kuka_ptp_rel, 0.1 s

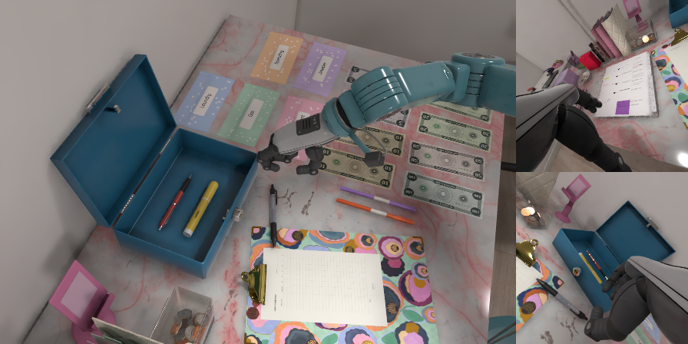R joints 0 59 27 120 40 -79 38, 475 -511 96, 10 -5 -99, 88 -45 11, 16, tips 17 24 106, 17 67 107, 6 43 74. L joints 99 3 -81 122 54 -115 107, 407 -40 160, 0 0 -100, -100 0 0, 96, tips 15 12 123, 21 -106 124, 4 -106 125. Torso joints 183. Camera 775 -65 815, -28 -52 -80, -90 43 4

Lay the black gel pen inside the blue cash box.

R: PTP_REL {A1 -0.25, A2 -0.22, A3 0.21, A4 0.12, A5 -0.10, A6 0.04, A7 -0.12}
R: GRIP(12.5)
R: SET_thumb({thumb_x 1.0, thumb_y 3.3, thumb_z -0.5})
R: SET_index({index_x 1.2, index_y -4.2, index_z -1.3})
R: SET_middle({middle_x 0.0, middle_y 0.0, middle_z -1.4})
